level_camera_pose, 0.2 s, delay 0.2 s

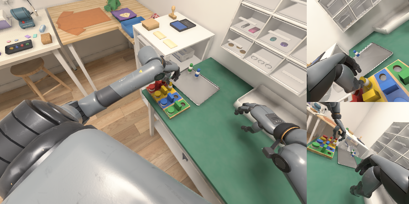R 355 475 233, -5 95 31, -13 -32 94, 44, tips 17 17 124, 26 77 125, 6 77 125, -15 77 121. L 94 507 479, 9 99 5, -81 10 -58, 23, tips 16 -27 124, 25 -66 124, 6 -66 124, -13 -40 67. Base. Camera 610, 0 83 56, 100 0 0
R589619308495595531487468594044t500500500i500500500m500500500r500500500 L523627370509599505419510442023t500500500i500500500m500500500r500500500 B500500500

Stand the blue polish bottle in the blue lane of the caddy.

Ri500499500r500499500 L527625372509599505419510442026t500502500i500498500m500498500
